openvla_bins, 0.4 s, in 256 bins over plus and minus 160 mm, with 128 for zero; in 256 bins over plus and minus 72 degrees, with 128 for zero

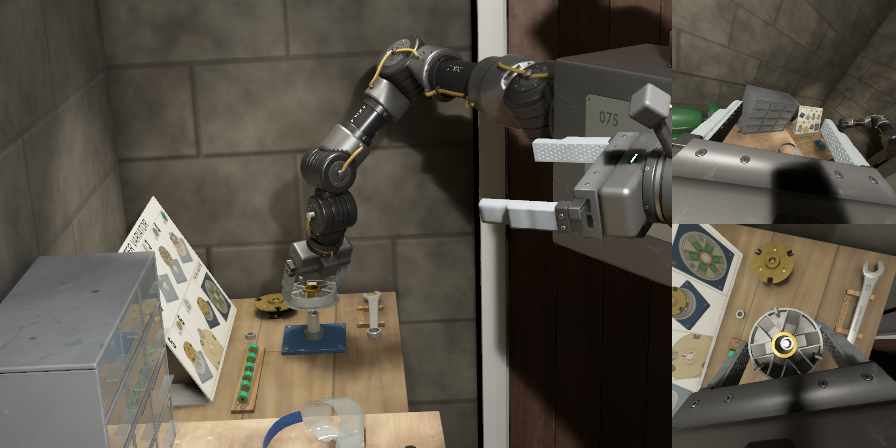R -47 123 2067, -19 70 69, 88 -19 44, 97. L 168 -40 967, -82 -6 56, 52 -49 70, 110. Base. Camera 865, -6 -95 -31

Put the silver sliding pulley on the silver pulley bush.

129 145 133 128 128 128 203 128 128 128 128 128 128 255 128 128 128
